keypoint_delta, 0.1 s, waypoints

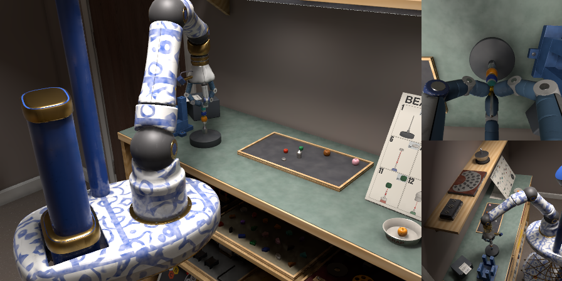R -56 560 1497, 0 100 -1, -27 1 96, 8, tips 0 -12 132, 10 6 132, -11 6 132. Base. Camera 694, -2 42 91, 100 5 0

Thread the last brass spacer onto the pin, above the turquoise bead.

R500494500502499491498499508t500495500i505503500m496503500 B500500500
